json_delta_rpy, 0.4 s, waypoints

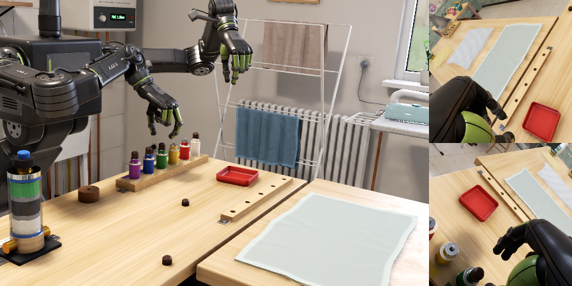R 409 59 133, 0 0 -100, 96 29 0, 40, tips 15 19 125, 24 74 126, 6 74 126, -10 41 63, -22 40 57. L 521 222 282, 0 0 -100, -88 47 0, 8, tips 15 -30 125, 16 -64 126, 6 -43 74, -10 -40 66, -21 -39 59. Base. Camera 1220 -1014 476, -50 83 -26, 85 53 6

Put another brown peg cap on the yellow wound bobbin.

{"right": {"position": {"x": 54.1, "y": -65.2, "z": 24.8}, "rotation": {"roll": -0.1, "pitch": 0.2, "yaw": -6.9}, "thumb": {"thumb_x": 0.6, "thumb_y": 0.4, "thumb_z": 0.0}, "index": {"index_x": -0.1, "index_y": 0.0, "index_z": 0.0}, "middle": {"middle_x": 0.0, "middle_y": 0.8, "middle_z": -0.1}, "ring": {"ring_x": 0.0, "ring_y": 0.0, "ring_z": 2.8}, "little": {"little_x": 0.0, "little_y": 0.0, "little_z": 1.5}}, "left": {"position": {"x": 0.1, "y": -0.9, "z": 0.3}, "rotation": {"roll": 0.1, "pitch": 0.0, "yaw": 0.0}, "thumb": {"thumb_x": 0.0, "thumb_y": 0.0, "thumb_z": 0.2}, "index": {"index_x": -0.4, "index_y": -0.1, "index_z": -0.4}, "middle": {"middle_x": 0.0, "middle_y": -0.1, "middle_z": 0.2}, "ring": {"ring_x": -0.1, "ring_y": 0.2, "ring_z": -0.2}, "little": {"little_x": 0.1, "little_y": -0.1, "little_z": -0.7}}, "base": {"forward": 0.0, "left": 0.1, "turn_left": 0.0}}
